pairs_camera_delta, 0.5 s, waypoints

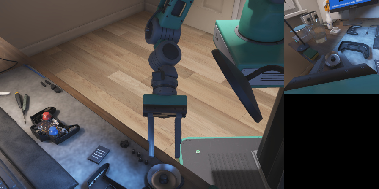R 54 142 725, -3 94 -35, -100 -2 4, 52. Camera 630, -1 -79 -61

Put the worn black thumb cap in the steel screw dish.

position x=+1 y=-39 z=-3 rotation rx=+0.0 ry=-0.1 rz=-0.2 grip=+18
